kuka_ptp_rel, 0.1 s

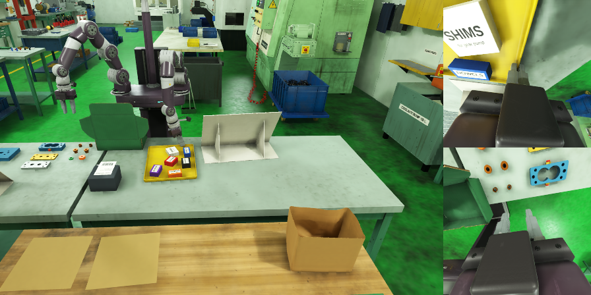R joints 43 17 7 117 4 36 -45, 325 -418 1061, 5 0 -100, 0 -100 0, 36. L joints -8 40 25 107 -54 20 -25, 392 206 873, -2 29 -96, -100 -7 0, 4. Torso joints 769. Base. Camera 1906 307 1695, -87 8 -49, 8 100 2

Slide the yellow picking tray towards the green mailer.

R: PTP_REL {A1 -0.05, A2 -0.02, A3 0.00, A4 0.02, A5 -0.03, A6 -0.01, A7 0.08}
L: PTP_REL {A1 -0.44, A2 -3.00, A3 4.07, A4 1.28, A5 -4.46, A6 -0.50, A7 5.14}
L: GRIP(0.0)
